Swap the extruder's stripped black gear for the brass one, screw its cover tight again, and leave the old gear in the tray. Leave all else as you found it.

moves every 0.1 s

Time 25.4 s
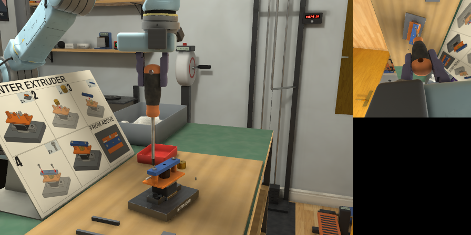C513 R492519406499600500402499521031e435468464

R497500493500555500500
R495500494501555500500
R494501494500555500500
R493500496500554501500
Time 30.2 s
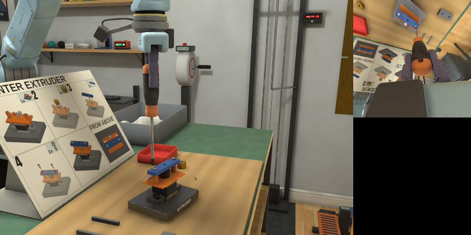C513 R487519411500600500510500401031e423459462

R508500501500553500500
R508500499500553501500
R507500496500555501500
R506500495500555500500
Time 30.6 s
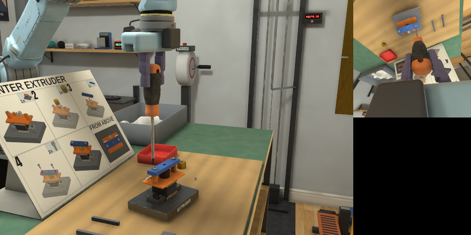C513 R490519410499600500434499425031e429462464

R505500493500555500500
R504501493500555501500
R502501492500555501500
R500500493500555500500
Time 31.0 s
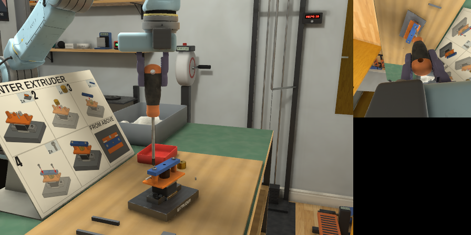C513 R492519407499600500400499500031e434467464

R498500493500556500500
R497500493500555500500
R496500493501556500500
R494500495501554500500
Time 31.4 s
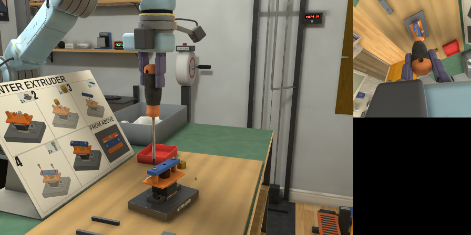C513 R490519404500600501434499575031e436470465

R493500496500553501500
R493500498500553501500
R493500499500553501500
R493499501500552500500
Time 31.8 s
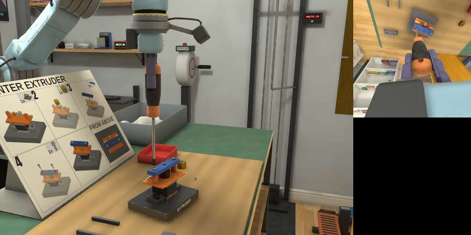C513 R487519403499600501499499600031e438469467

R493500502500551500500
R495500501500532500500
R498500500500511500500
hold
